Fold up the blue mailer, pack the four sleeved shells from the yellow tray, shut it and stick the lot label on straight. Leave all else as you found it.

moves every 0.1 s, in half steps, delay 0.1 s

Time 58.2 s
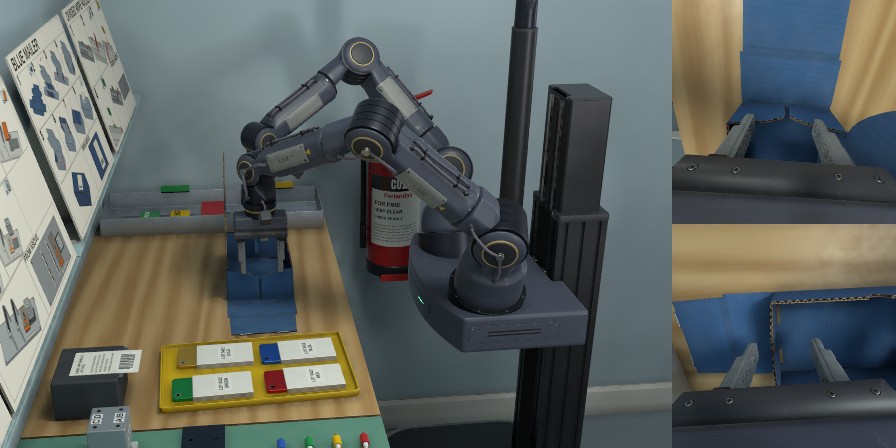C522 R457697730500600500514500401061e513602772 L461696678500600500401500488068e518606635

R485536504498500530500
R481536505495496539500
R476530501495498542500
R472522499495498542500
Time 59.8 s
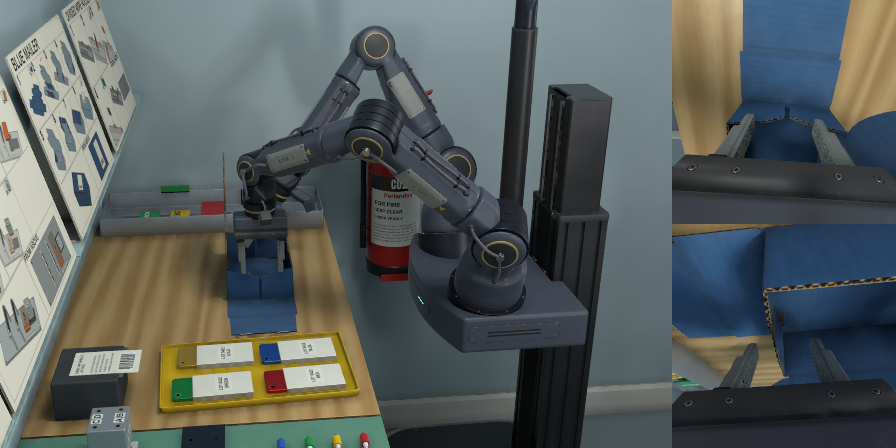C522 R446698730446584493513500401061e522593762 L461696678500600500401500488068e518606635

R516450523504476489500
R513476530507468487500
R510494533508464484500
R513496533509464483500
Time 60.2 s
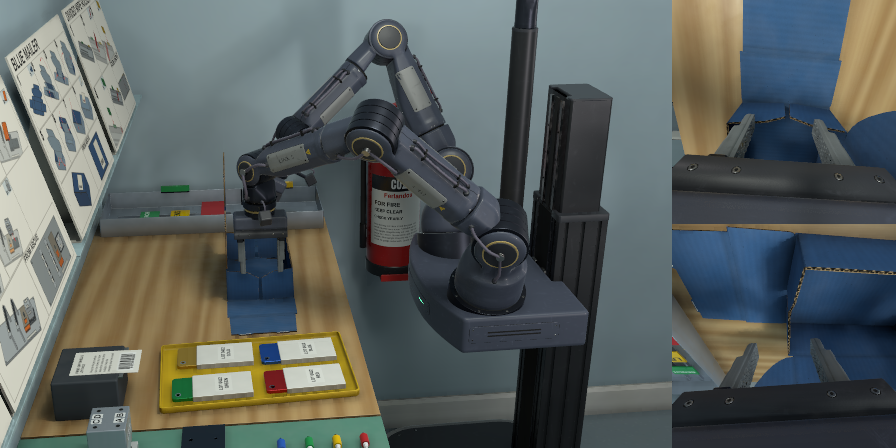C522 R449690736454588488530503405061e529591774 L461696678500600500401500488068e518607635

R513496533509464483500
R514494535511462484500
R513496536509464485500
R514496535509464485500
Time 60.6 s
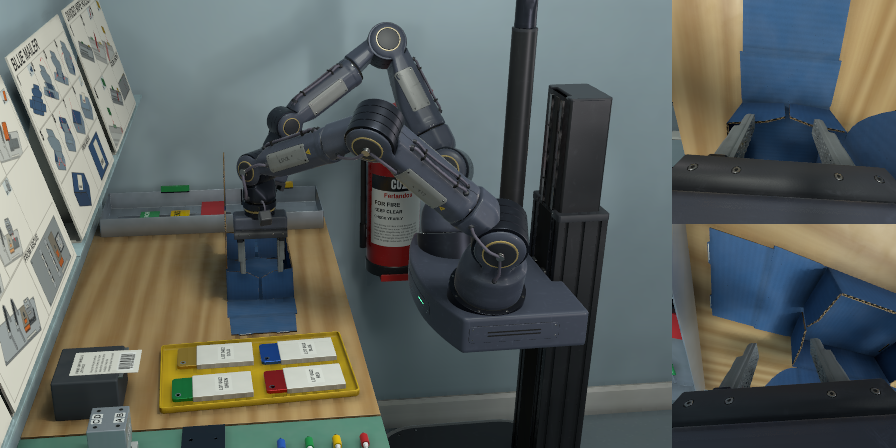C522 R451689743469594484554503416061e530595782 L461696678500600500401500488068e518606635

R510496535509464485500
R509498534510464487500
R503502533510464487500
R499506531511462489500
